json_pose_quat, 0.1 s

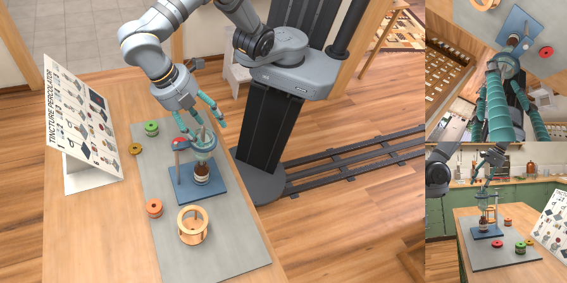R 511 -77 1129, -23 44 -87, 41 -77 -50, 78. Camera 978 138 1723, -57 -24 -78, -45 89 6
{"arm": {"position": [0.511, -0.077, 1.129], "rotation": [0.249, -0.938, -0.232, 0.062], "gripper": 0.078}}

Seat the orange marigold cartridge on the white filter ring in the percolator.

{"arm": {"position": [0.511, -0.077, 1.140]}}
